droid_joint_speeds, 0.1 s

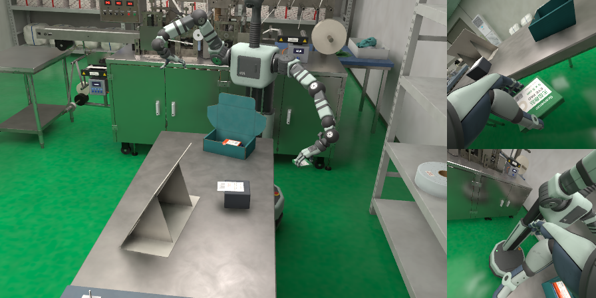R joints 149 7 -47 97 -43 -95 -140, 297 -422 1158, -24 -21 -95, -75 66 4, 81, tips 13 -31 89, 18 110 89, 3 111 91, -10 111 88. L joints 75 54 55 36 12 -66 -107, 497 461 836, -13 -21 -97, -68 73 -7, 70, tips 13 5 105, 18 -79 107, 3 -77 106, -10 -76 103. Torso joints 787. Base. Camera 2390 824 1814, -83 -35 -44, -41 91 3

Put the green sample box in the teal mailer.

[0.02, -0.04, -0.04, 0.04, -0.03, 0.02, -0.02, 0.00, 0.000, 0.000, 0.000, 0.000, 0.000, 0.000, 0.000, 0.000, 0.000, 0.000, 0.000, 0.000, 0.01, 0.03, 0.00, 0.04, 0.00, 0.01, -0.01, 0.32, 0.000, 0.000, 0.000, 0.000, 0.000, 0.000, 0.000, 0.000, 0.000, 0.000, 0.000, 0.000, 0.000, 0.080, -0.088, 0.07]
